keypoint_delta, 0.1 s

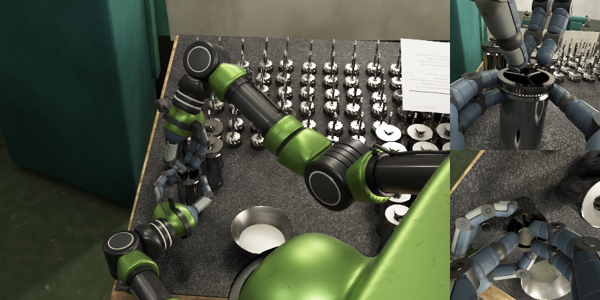R -95 1015 1058, 0 100 1, 69 -1 72, 11, tips 0 -15 146, 12 13 147, -12 13 146. L -94 1057 1051, 19 2 98, 98 0 -19, 45, tips 0 31 145, 12 -33 146, -12 -30 146. Camera 1157, -1 68 73, 100 1 0

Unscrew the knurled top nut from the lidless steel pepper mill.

R499498501503501502497501495t500502500i500499499m500500500 L500503501487501503516501498t500473491i500523493m500523493
